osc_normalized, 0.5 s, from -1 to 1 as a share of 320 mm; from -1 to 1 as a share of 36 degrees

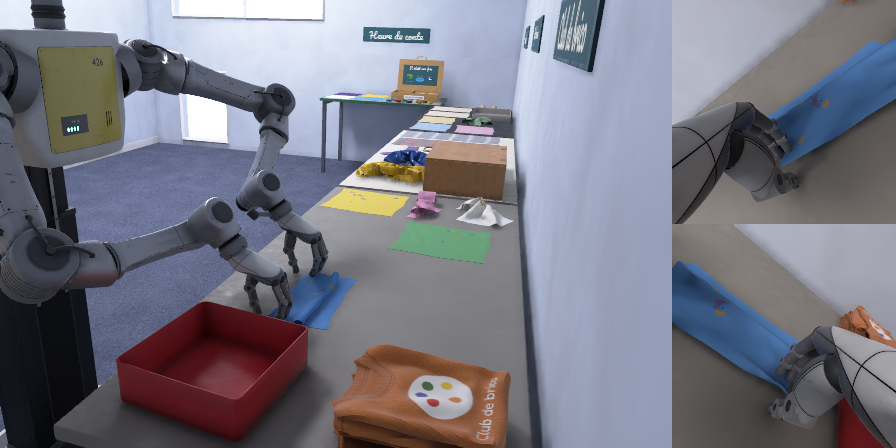R 579 -23 19, 4 0 -100, 100 6 4, 33, tips 15 26 134, 26 75 136, 7 77 136, -11 78 133. L 565 214 18, 3 0 -100, -100 -6 -3, 29, tips 15 -29 135, 25 -75 135, 7 -74 135, -11 -76 132. Base. Camera 1042 -971 586, -30 90 -33, 95 33 3

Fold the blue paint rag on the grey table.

[0.008, 0.004, 0.017, 0.009, 0.010, 0.000, 0.22, 0.001, 0.008, 0.002, -0.002, 0.000, 0.002, 0.001, -0.002, 0.002, 0.000, -0.001, -0.003, 0.007, 0.001, 0.020, 0.000, 0.000, 0.000, 0.22, -0.001, 0.007, -0.003, 0.000, 0.006, 0.000, 0.001, -0.014, 0.001, 0.000, 0.000, 0.000, 0.000, 0.000, 0.000]
